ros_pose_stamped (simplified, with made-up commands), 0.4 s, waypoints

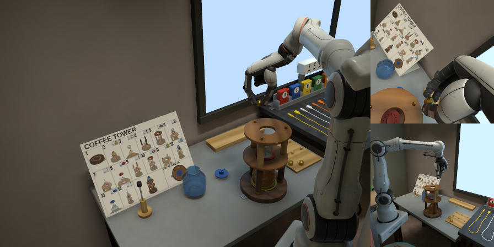R 440 -291 372, -1 0 -100, 99 17 -1, 11, tips 22 50 177, 34 81 177, 9 83 178, -14 61 79, -31 59 72. Base. Camera -84 663 935, 59 -62 -52, -75 -66 -7
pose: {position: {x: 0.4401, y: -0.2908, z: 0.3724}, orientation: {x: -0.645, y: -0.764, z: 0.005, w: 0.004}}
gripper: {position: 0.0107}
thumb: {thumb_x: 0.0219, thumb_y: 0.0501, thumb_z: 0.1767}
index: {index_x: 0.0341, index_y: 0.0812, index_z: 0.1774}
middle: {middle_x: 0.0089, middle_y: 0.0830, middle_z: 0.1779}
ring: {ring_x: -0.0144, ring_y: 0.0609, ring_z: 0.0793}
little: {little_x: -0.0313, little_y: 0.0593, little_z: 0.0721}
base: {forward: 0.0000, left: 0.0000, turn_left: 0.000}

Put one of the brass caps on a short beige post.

pose: {position: {x: 0.4465, y: -0.2799, z: 0.3397}, orientation: {x: -0.645, y: -0.764, z: 0.000, w: 0.003}}
gripper: {position: 0.0000}
thumb: {thumb_x: 0.0218, thumb_y: 0.0616, thumb_z: 0.1728}
index: {index_x: 0.0331, index_y: 0.0774, index_z: 0.1759}
middle: {middle_x: 0.0086, middle_y: 0.0751, middle_z: 0.1743}
ring: {ring_x: -0.0146, ring_y: 0.0613, ring_z: 0.0787}
little: {little_x: -0.0305, little_y: 0.0587, little_z: 0.0726}
